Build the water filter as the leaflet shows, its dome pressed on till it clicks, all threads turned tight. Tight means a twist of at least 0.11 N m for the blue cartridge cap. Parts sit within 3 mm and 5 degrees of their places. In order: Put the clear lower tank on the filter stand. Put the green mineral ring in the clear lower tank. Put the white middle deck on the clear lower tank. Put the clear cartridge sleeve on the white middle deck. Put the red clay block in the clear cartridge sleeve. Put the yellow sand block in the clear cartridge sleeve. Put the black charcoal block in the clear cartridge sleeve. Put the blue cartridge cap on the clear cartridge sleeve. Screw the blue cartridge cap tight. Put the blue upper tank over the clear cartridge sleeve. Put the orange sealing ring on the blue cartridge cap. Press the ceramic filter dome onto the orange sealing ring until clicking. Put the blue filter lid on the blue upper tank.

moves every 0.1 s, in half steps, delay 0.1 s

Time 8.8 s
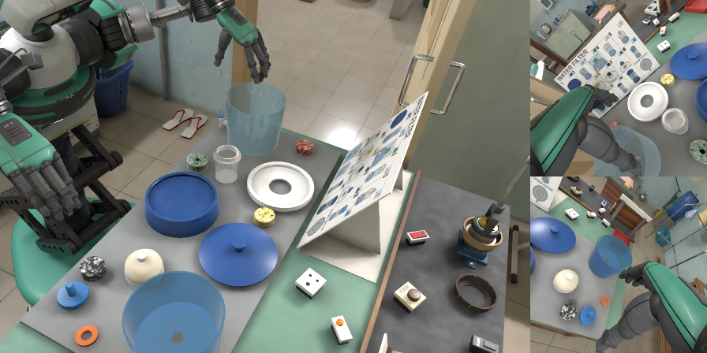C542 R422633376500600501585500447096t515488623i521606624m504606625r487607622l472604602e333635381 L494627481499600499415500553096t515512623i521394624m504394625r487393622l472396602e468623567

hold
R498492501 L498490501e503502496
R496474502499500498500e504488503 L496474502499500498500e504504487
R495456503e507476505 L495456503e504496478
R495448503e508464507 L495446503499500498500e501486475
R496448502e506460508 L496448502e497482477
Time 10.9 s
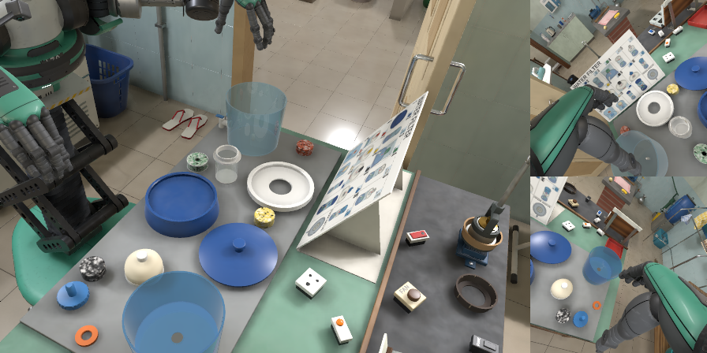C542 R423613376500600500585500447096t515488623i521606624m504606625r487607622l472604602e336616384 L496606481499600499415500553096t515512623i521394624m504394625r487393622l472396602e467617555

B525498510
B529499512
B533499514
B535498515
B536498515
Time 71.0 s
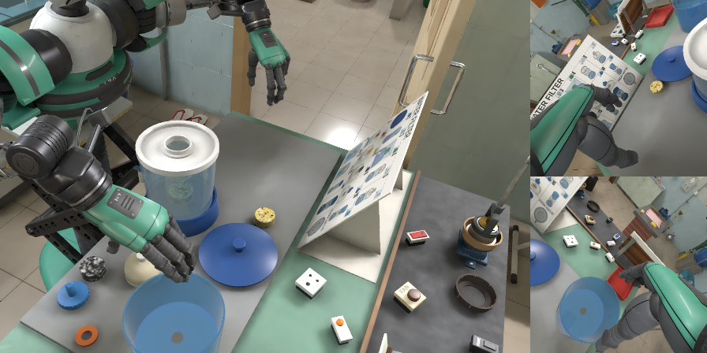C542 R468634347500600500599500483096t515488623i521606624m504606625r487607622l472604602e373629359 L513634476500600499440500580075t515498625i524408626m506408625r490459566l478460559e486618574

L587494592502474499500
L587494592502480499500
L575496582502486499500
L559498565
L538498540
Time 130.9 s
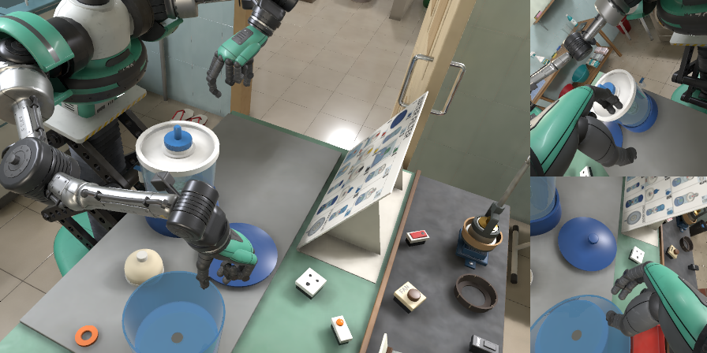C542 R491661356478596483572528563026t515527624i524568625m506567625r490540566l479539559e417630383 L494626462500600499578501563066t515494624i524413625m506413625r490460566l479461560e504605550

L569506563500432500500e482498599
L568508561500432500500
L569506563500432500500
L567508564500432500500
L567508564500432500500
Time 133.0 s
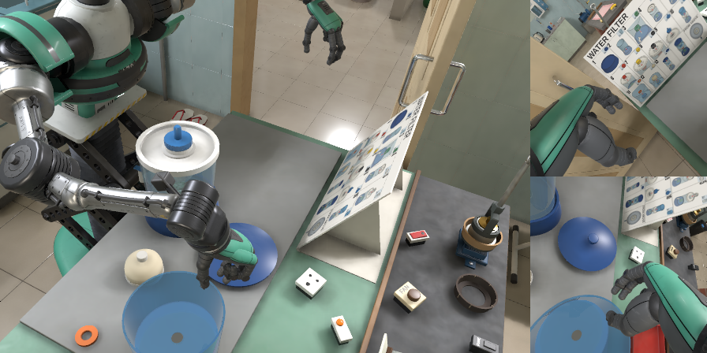C542 R491661356478596483573528563026t515527624i524568625m506567625r490540566l479539559e416630383 L549632522500600500424500564066t515494624i524413625m506413625r490460566l479461560e482611602

R497538499
R497550499
R500550500
R500546500
R500536500
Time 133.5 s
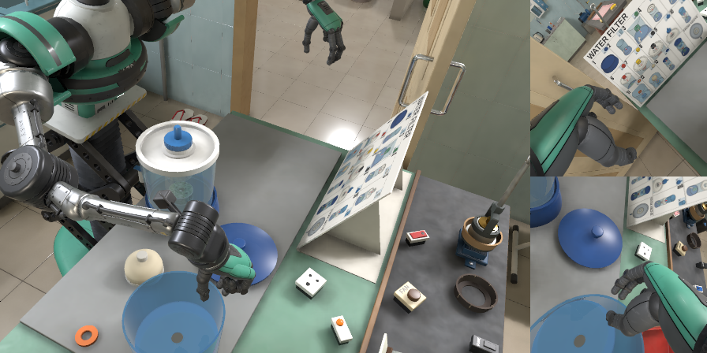C542 R491672356478596483572528563026t515527624i524568625m506567625r490540566l479539559e415634383 L549632522500600500424500565066t515494624i524413625m506413625r490460566l479461560e482611602

R498520501
hold
hold
Rt500502500i500498500m500497500
Rt500504500i500496500m500495500
Ri500496500m500495500
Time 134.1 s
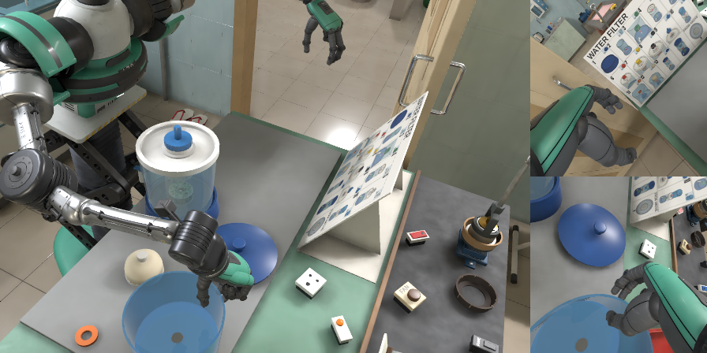C542 R491676356478596483572528563024t515527624i524567625m506566625r490540566l479539559e414636384 L549632522500600500424500565066t515494624i524413625m506413625r490460566l479461560e482611602

Rt500504500i500496500m500495500
Rt500503500i500496500m500495500
Rt500503500i500496500m500495500
Rt500503500i500496500m500495500
Rt500503500i500496500m500495500
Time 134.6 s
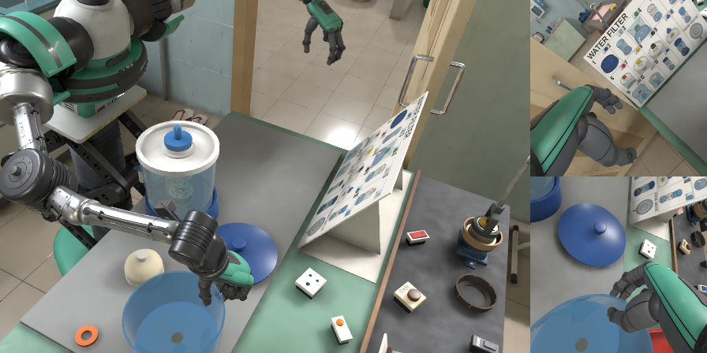C542 R491676356478596483572528563011t516533624i524560625m506557625r490540566l479539559e414636384 L549632522500600500424500565066t515494624i524413625m506413625r490460566l479461560e482611602

Rt499503500i500495500m500495500
Rt499504500i500495500m500495500
Rt500504500i500495500m500500499
Rt500504500i500495500
Rt501506498i499497499m500495498
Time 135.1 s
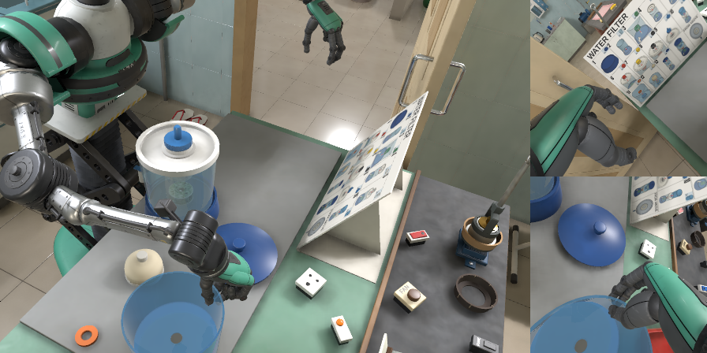C542 R491676356478596483572528563001t515537624i524554626m506553625r490540566l479539559e414636384 L549632522500600500424500565066t515494624i524413625m506413625r490460566l479461560e482611602

Rt502521491i497491495m499487495r500500497l500500498
Rt505533482i495484491m498482490
Rt505536480i496483491m498482489r500500497l500500497
Rt505536480i497483492m498481489r500500497
Rr500500497l501501498
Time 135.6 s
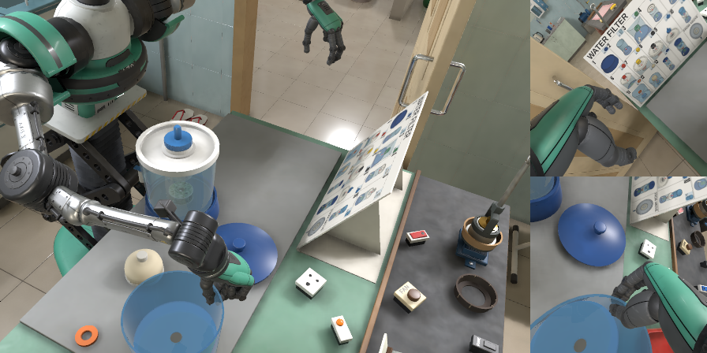C542 R491676356478596483572528563000t515540624i521552624m506551625r490540563l479540556e414636384 L549632522500600500424500565066t515494624i524413625m506413625r490460566l479461560e482611602

Rr500500497l501501498
Rm498482488r500500497l500501498
hold
R500496500r500501497l500500498
R500478500
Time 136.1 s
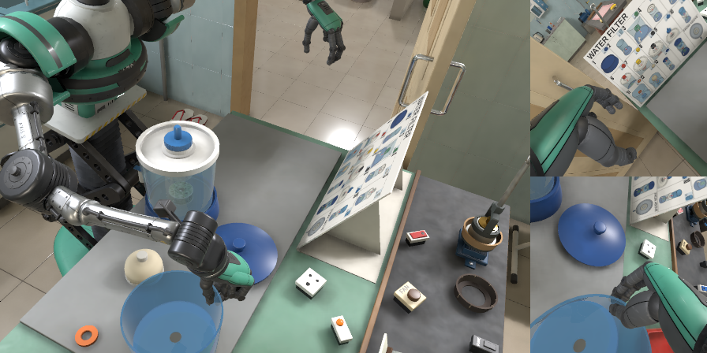C542 R491676356478596483573528563000t515539624i522551625m506550625r490540559l479541553e414636384 L549632522500600500424500565066t515494624i524413625m506413625r490460566l479461560e482611602

R501456502i497484492l500501498
R501428506
R502408514r499501499
R510402531e515460500
R517406547499500503500
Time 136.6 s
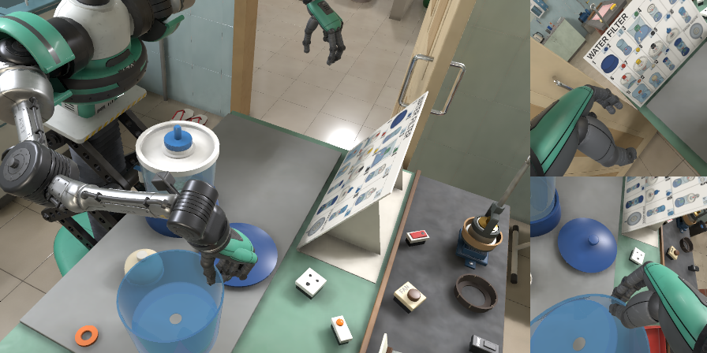C542 R492659358478596483573527563000t515539624i522551625m506550625r490541556l478542551e416631383 L549632522500600500424500565066t515494624i524413625m506413625r490460566l479461560e482611602

R524414562t504536480r500502499
R530422574 L500498500
R531430581500498500500
R532434584
R533438586499498503500
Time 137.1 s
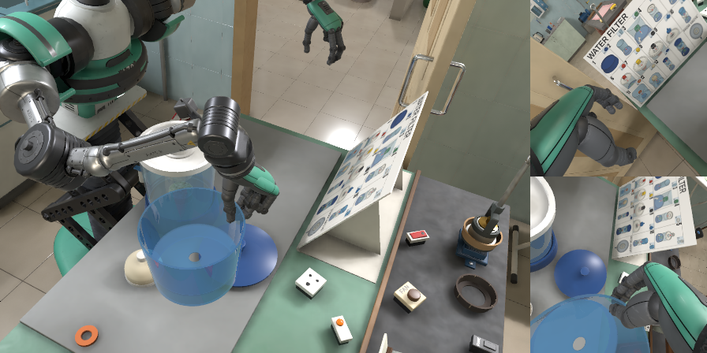C542 R499638376478596482572528563000t515539624i522551625m506550625r490543556l478542551e423623386 L549632522500600500424500565066t515494624i524413625m506413625r490460566l479461560e482611602

R532440589499498503500e536462525
R530442590500498500500e531458523
R526442589500498500500e527456525
R520442592500496500500e528454527
R517442594i498485492m498481487e527458529
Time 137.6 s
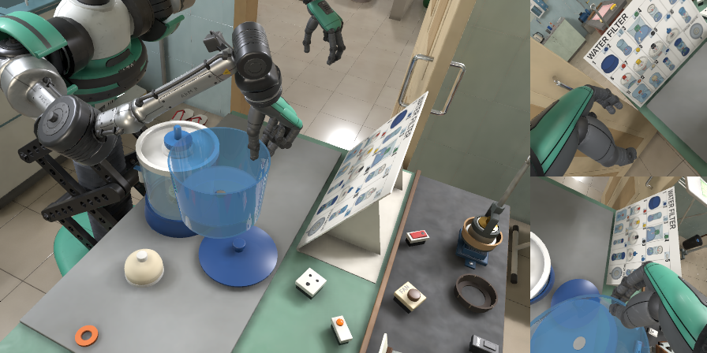C542 R507622400478596481571529565000t515539624i522551625m506550625r490543556l478542551e432614392 L549632522500600500424500565066t515494624i524413625m506413625r490460566l479461560e482611602

R509444595e521458528 Le498494501
R501446597e516458526
R484450595500498500500e506462517
R470456593t503536480i499483492e501468511
R454464583e485472496
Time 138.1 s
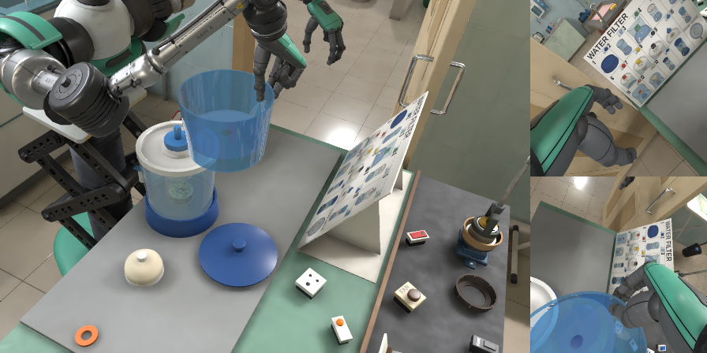C542 R507609426479596481570529566000t515539624i520552624m506550625r490543556l478542551e437602399 L549632522500600500424500565066t515494624i524413625m506413625r490460566l479461560e482610602

R439478572t502536480i498485493e475480483
R422492556i497488494
R413500540i496491496m498480487e459502464
R421510523e455498464
R437516511499500503500e460502470
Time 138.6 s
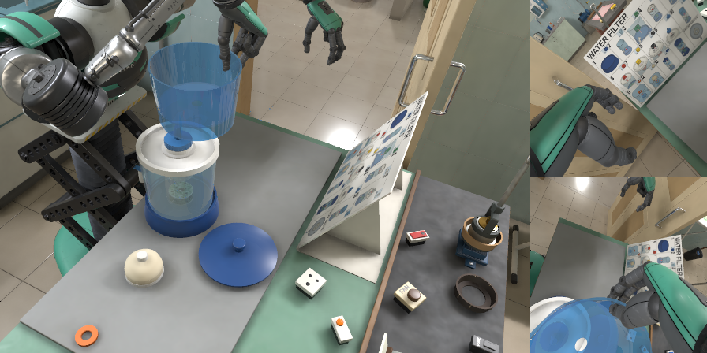C542 R489606442479596480570529565000t515539624i525551624m506550625r490543556l478542551e430599394 L549632522500600500424500565066t515494624i524413625m506413625r490460566l479461560e482610602

R465528505t503536480i496487494
R489542501
R499544498
R499540498
R497524499
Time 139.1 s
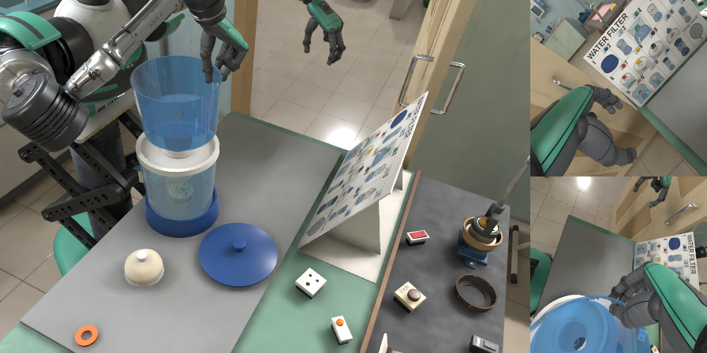C542 R482615443478596480570530565000t515539624i524551625m506550625r490543556l478542551e424603388 L549632522500600500424500565066t515494624i524413625m506413625r490460566l479461560e482610602

hold
hold
hold
hold
R498502501498500501500
R498508501
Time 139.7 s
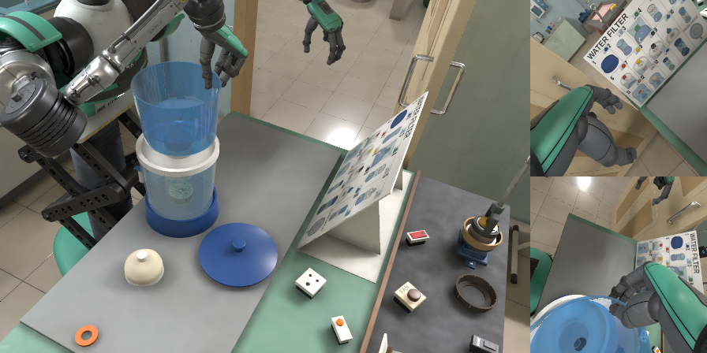C542 R482617443478596480570529565000t515539624i524551625m506550625r490543556l478542551e423604387 L549632522500600500424500565066t515494624i524413625m506413625r490460566l479461560e482610602

R498510501496500502500
R498510501
R498510501
R498510501499500503500
R496508502
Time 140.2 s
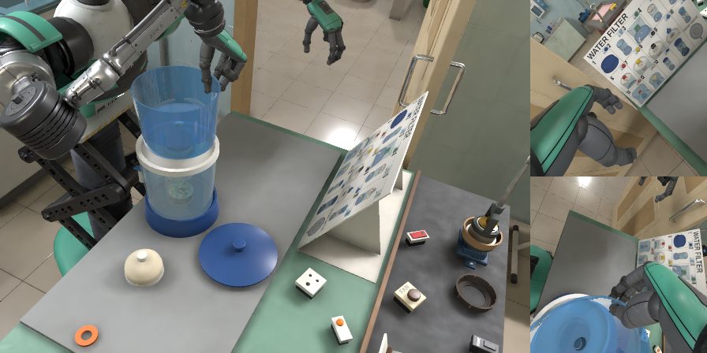C542 R482620443478595479569531565000t515539624i524551625m506550625r490543556l478542551e423605387 L549632522500600500424500565066t515494624i524413625m506413625r490460566l479461560e482610602

R498508501
R500510500
R498510501
R498510501
R500510500i496488494m498480486
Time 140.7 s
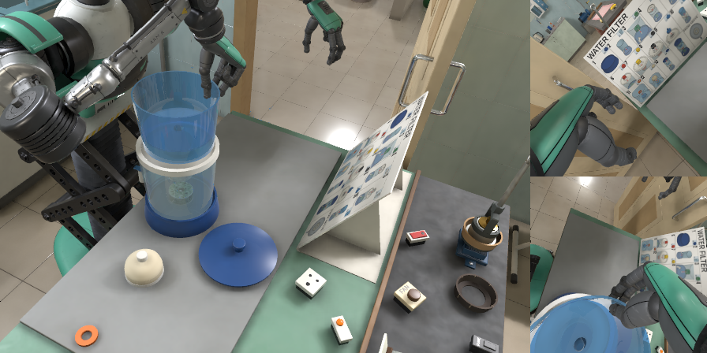C542 R481623443477595479569531565000t515539624i524551625m506550625r490543556l478542551e422607386 L549632522500600500424500565066t515494624i524413625m506413625r490460566l479461560e482610602

R500510500
R498510501
R498510501
R500508500
R500508500
